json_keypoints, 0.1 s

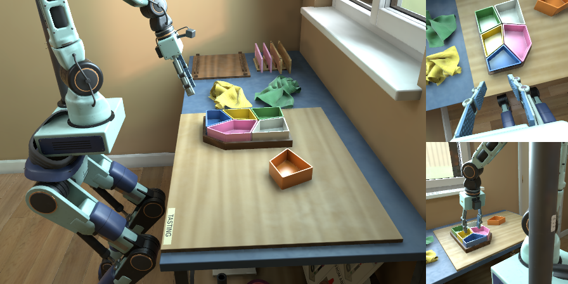R 352 107 173, 33 -2 -94, -1 -100 2, 60. Base. Camera 435 -1119 642, -1 87 -49, 100 -2 -5
{"arm": {"points": [312.7, 109.4, 286.2, 352.3, 147.3, 172.2, 351.8, 67.3, 173.6]}, "base": [0.0, 0.0, 0.000]}

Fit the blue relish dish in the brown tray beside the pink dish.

{"done": true}
